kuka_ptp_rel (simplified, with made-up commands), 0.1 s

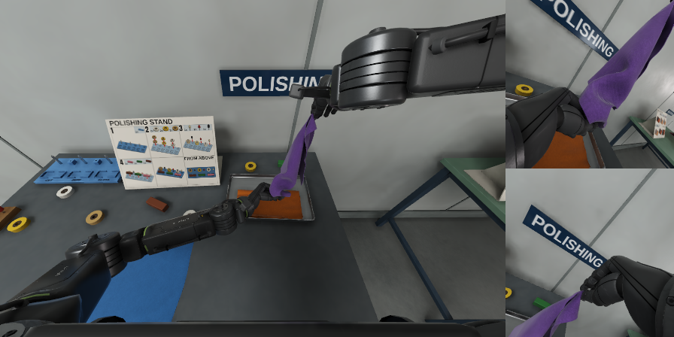R joints 149 41 -125 129 68 -72 103, 493 -149 423, 35 -1 -94, 91 -23 34, 0, tips 12 33 105, 19 43 106, 2 40 106, -11 38 102, -23 39 92. L joints 36 33 -74 113 -17 -23 141, 435 -95 160, -2 -97 -24, -100 3 -4, 0, tips 13 -38 104, 19 -45 106, 4 -36 104, -11 -38 102, -24 -40 91. Torso joints 809. Base. Head 0 48. Camera 132 0 628, 67 0 -74, 0 -100 0

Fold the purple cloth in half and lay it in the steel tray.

R: PTP_REL {A1 -0.84, A2 1.39, A3 -0.95, A4 0.61, A5 -1.44, A6 0.65, A7 -0.53}
L: PTP_REL {A1 4.97, A2 1.89, A3 -2.30, A4 3.15, A5 4.72, A6 -3.91, A7 -2.59}
